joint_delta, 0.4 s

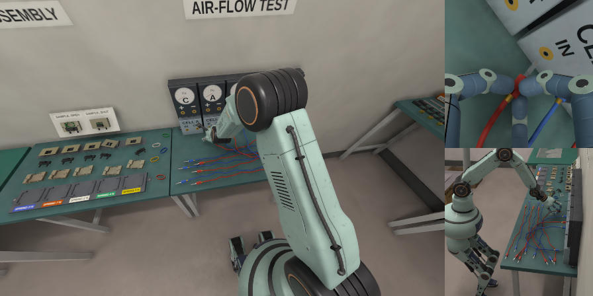R joints -15 40 105 17 -18 60, 617 163 47, 68 12 -72, 36 -91 19, 9, tips 0 -14 133, 8 4 132, -12 8 133. Torso joints 254. Base. Head -10 54. Camera 46 197 693, 58 -10 -81, -17 -98 0

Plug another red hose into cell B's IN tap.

R495509478572507447491t500507495i499499500m508491492 B500500500 E499499
